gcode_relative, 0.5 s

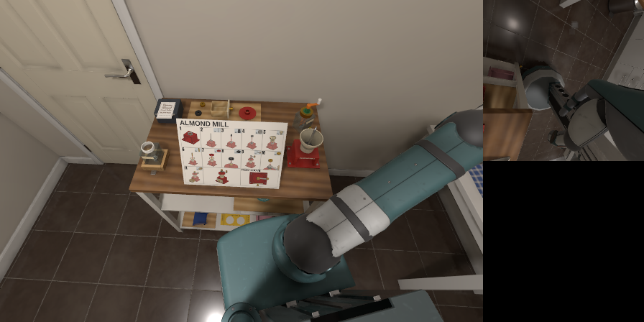R 247 -460 1060, 30 80 -51, -69 -19 -70, 18, tips 15 24 124, 15 70 126, 6 44 74. Base. Head -12 58. Camera 8 159 1703, 51 -10 -85, -20 -98 0

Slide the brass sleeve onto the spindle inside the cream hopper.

G91 G1 X0.8 Y0.4 Z0.3 A0.0 B0.2 C0.1 S18.3
M100 (base) -70.7 -6.2 10.2
